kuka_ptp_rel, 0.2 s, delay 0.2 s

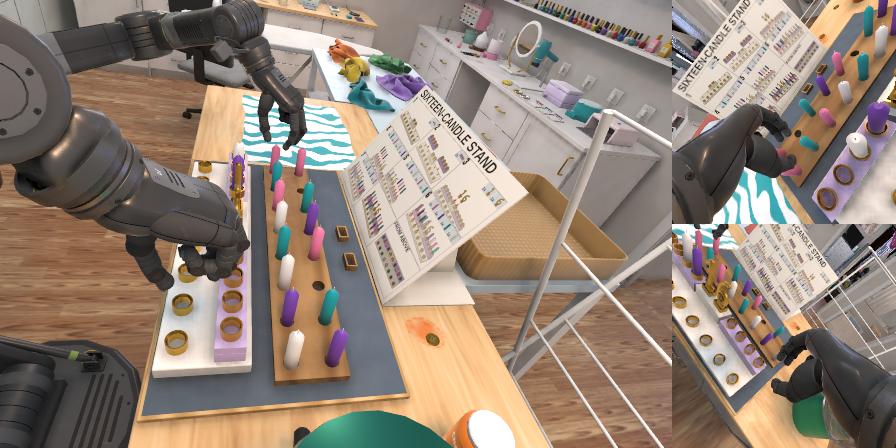R joints 116 62 -70 110 -84 88 -154, 449 -245 216, 0 0 -100, 90 43 0, 29, tips 15 25 124, 24 69 125, 7 69 125, -10 40 66, -21 39 59. L joints 105 48 -75 94 83 -76 22, 568 200 137, -1 -1 -100, -91 42 0, 28, tips 14 -25 125, 24 -69 126, 6 -69 125, -10 -40 65, -22 -39 59. Torso joints 215. Base. Camera 492 -510 508, 26 74 -62, 96 -17 20

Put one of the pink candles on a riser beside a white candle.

R: GRIP(29.4)
L: PTP_REL {A1 -1.06, A2 -1.44, A3 0.39, A4 -6.21, A5 0.54, A6 1.02, A7 -5.17}
L: GRIP(28.6)
L: SET_little({little_x 0.8, little_y 0.0, little_z 0.9})
